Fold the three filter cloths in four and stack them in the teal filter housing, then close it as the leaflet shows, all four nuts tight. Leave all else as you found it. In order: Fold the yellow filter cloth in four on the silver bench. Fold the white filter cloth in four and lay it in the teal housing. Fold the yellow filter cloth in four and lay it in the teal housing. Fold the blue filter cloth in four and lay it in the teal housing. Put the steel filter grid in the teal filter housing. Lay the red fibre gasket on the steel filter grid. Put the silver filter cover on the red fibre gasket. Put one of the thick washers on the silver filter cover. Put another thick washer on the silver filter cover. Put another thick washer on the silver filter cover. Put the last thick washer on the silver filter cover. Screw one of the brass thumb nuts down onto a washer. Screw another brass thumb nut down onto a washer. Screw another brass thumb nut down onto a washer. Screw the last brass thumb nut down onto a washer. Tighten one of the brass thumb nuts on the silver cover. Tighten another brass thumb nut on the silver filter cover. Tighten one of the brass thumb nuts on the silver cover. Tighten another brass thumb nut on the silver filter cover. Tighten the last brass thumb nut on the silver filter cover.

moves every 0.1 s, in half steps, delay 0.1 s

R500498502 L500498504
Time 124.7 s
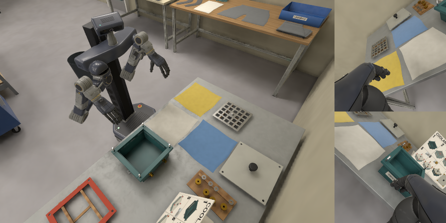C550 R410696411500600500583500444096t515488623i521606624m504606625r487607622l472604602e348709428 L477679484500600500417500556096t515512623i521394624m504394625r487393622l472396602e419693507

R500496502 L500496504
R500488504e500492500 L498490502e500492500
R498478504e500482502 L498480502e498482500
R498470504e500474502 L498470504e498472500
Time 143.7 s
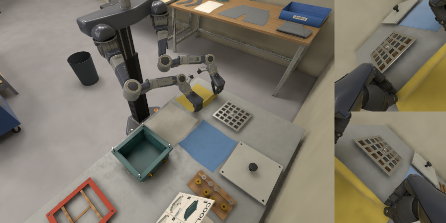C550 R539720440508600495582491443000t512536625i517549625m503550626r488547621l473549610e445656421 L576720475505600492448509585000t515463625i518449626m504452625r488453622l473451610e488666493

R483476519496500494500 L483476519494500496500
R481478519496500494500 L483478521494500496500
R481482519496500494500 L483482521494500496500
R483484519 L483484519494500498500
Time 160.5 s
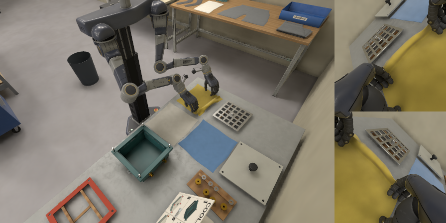C550 R529726448503600498582497443046t515516625i521577626m504577625r488577622l473580609e440663423 L567727483501600498448502585048t514486624i521423625m504423625r487422621l472420609e480687512

L498506502
Lt503496500
Lt503496500
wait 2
Rt500506500i500495500m500495500r500495500l500495500 Lt501494500i500504500m499505500r500505500l500504500
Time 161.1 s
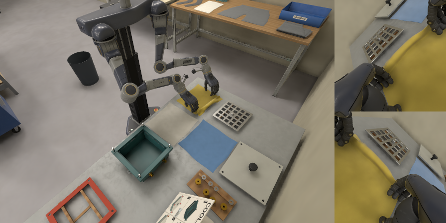C550 R530726448502600499582497443047t515516624i521577626m504577625r488577622l473580609e440663423 L567726483501600498448502585046t515483625i521423625m505422625r487422621l472420609e480687512

Lt500495500
Rt500506500i500495500m500495500r500495500l500495500 L500506502t500495500i500504500m500505500r500505500l500504500
Rt500505500i500495500m500495500r500495500l500495500 Lt500495500i500504500m500505500r500505500l500504500
Rt500505500i500495500m500495500r500495500l500495500 Lt500495500i500504500m500505500r500505500l500504500
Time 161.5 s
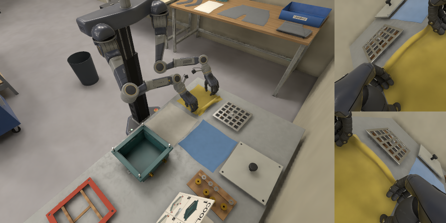C550 R530726448502600499582497443037t515520624i521572626m504572625r488572622l472574609e440663423 L567726483501600498448502585037t515479625i521427625m504428625r487428621l472424609e480687512

Ri500494500m500495500r500495500l500495500 Lt500495500i500504500m500505500r500505500l500504500
Rt501505500i500494500m500495500r500495500l500495500 Lt501495500i500504500m500505500r500505500l500505500
Rt501505500i500494500m500495500r500495500l500495500 Lt501495500i500504500m500505500r500505500l500505500
Rt501505500i500494500m500495500r500495500l500495500 Lt501495500i500504500m500505500r500505500l500505500
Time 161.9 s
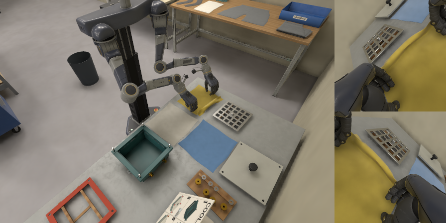C550 R530726448502600498582497443025t515525625i521564626m504565625r488565622l472568609e440663423 L567726483501600498448503585027t514475625i521432625m504434626r487434622l472430609e480687512

Rt500505500i500494500m500495500r500495500l500495500 Lt501495500i500504500m500506500r500505500l500506500
Rt500505500i500494500m500495500r500495500l500495500 Lt500495500i500504500m500506500r500505500l500506500
Rt500505500i500494500m500495500r500495500l500495500 Lt500495500i500504500m500506500r500505500l500506500
Rt500505500i500494500m500495500r500495500l500495500 Lt500494500i500504500m500506500r500505500l500506500
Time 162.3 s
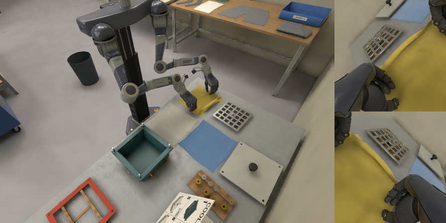C550 R530726448502600498582497443012t515531624i521557626m504559625r488559622l472561609e440663423 L567726483501600498448503585016t515470625i521437625m504441626r487441622l472438609e480687512

Rt500505500i500493500m500495500r500495500l500495500 Lt501494500i500504500m500506500r500505500l501506500
Rt500505500i500493499m500495500r500495500l500495500 Lt501494500i500504500m500506500r500505500l501506500
R498504502t500505500i500494498m500495500r500495500l501495500 L498508500t501494500i500505500m500506500r500505500l500506500
R498506502t500505500m500495500r500495500l501495500 Lt500494500i500505500m500506500r500505500l500506500
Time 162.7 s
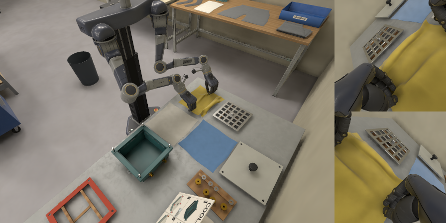C550 R530726448503600498582497443000t515536624i521549625m504553626r488553622l472555609e440663423 L567727483501600497448503585003t515463625i521442625m504449626r487447622l473445610e480687512

Rt500506500m500494500r500495500l500495500 L498506502t500494500i500505500r500505500l500505500
Rt501506500l500496500 Lt501492499i500505500m500501499r500504500
Rt501507499 Lt501497499i500506500
Rt501508499 Li500506499
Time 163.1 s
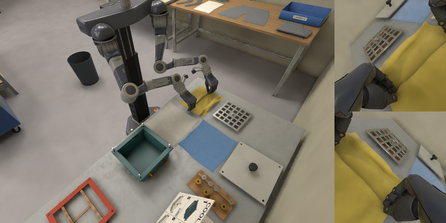C550 R529726448503600498582497443000t514540625i521550625m504547626r488548622l472549609e440663423 L567726483502600497448503585000t514461626i521447626m504451626r487452622l472451610e480687512

Rt501508497m500498498 L500508502t501492498i500504499m501503499
Rt502515494i499493497m500495497 Lt502484495i499507497m501505498
R500506500t503522490i498488495m501493496 Lt503476491i499511495m501507497
R500504500t503522490 Lt503474489i499513494m501508496
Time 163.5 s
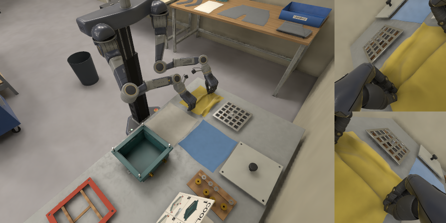C550 R529726448503600498582497443000t514543624i521550625m503547625r488547622l472549609e440663423 L567726483502600497448503585000t515460625i521448626m504451626r487453622l472451610e480687512

Ri499487495 L498506502
R498504500
hold
R498506502
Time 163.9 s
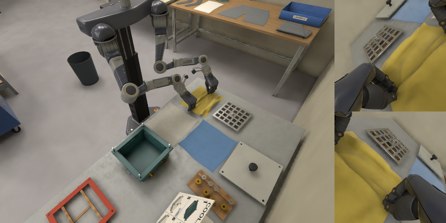C550 R530727448503600498582497443000t515545623i523551626m504546625r488547622l472549609e440663423 L567727483502600497448503585000t515459625i523449626m505451626r487453622l472451610e480687512

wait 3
R498504502
R498496502 L498498502
R498486502 L498488502
R500472502 L500472502
R500462502 L500462502
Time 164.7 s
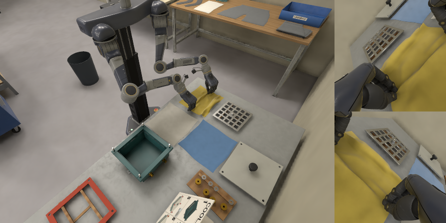C550 R530726448502600498582497443000t515545623i524550626m504546625r488547622l472549609e440663422 L567726483501600497448503585000t515458625i523449626m505450626r487453622l472451610e480687512

R500456500 L500456500
R500452500e508474490 L500452496
R502452498t500498501i497500500m500504500r500504500l500504500 L502454496
R504456498 L502456498
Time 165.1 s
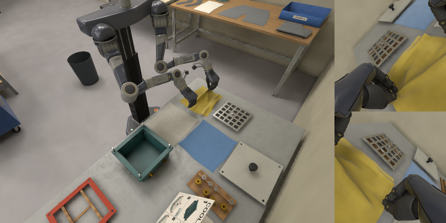C550 R530716448503600498582497443000t515545623i524550626m504546625r488547622l472549609e441659421 L567717483501600497448503585000t515458625i523448626m505450626r487453622l472451610e482685509

R506458496 L504458496e515480475
R508458492500498500500t500504499i499496499m500501500 L508458494e515478473
R514458487498498498500t501503499i500497499 L512458490498498498500e517478477
R517460485498498498500t500502499i500498499 L514460487
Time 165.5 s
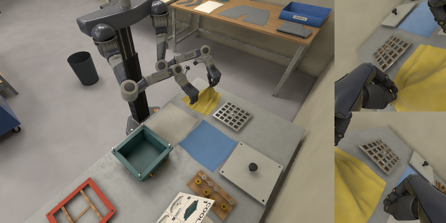C550 R532707446503600498582497443000t514542625i521552626m504550625r488551622l472553609e442655419 L568707481501600497448503585000t515457625i523448626m505450626r487453622l472451610e485681504

R519462481498496496500 L515462485498496498500
R521464479498496496500t500503499 L519464483496496498500
R523468477498496496500t501504499i500497499e506480496 L519466481496496496500
R521472479498496496500e506478496 L517472483496496496500
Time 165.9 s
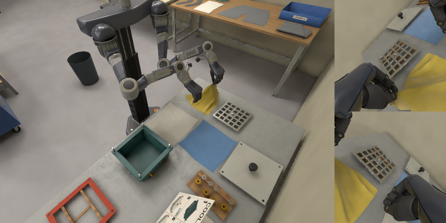C550 R536700442505600497583494445000t514543624i521552626m504550625r488551622l472553609e443651418 L572700478503600496446505584000t515457625i523448626m505450626r487453622l472451610e488676500

R517478483498498496500 L514478487
R512484490498498496500t500503499 L510484492498498498500
R506492496
hold
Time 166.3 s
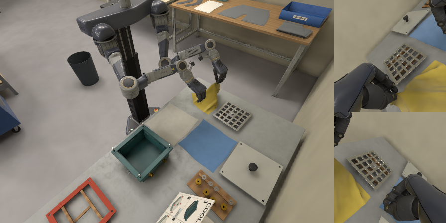C550 R541694438507600495585491447000t515543624i522552626m504550625r488551622l472553609e444647417 L576694474505600493444508583000t515457625i523448626m505450626r487453622l472451610e491673498

hold
hold
hold
Rt500502499
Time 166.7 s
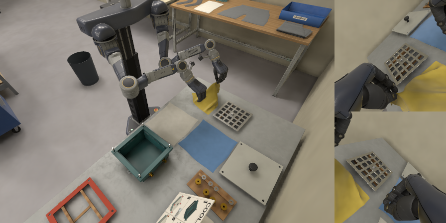C550 R541694437508600495585491448000t515543624i522552626m504550625r488551622l472553609e444647417 L576694474505600493444509582000t515457625i523448626m505450626r487453622l472451610e491673498

R496500502i500497499
hold
Rt500503499
hold
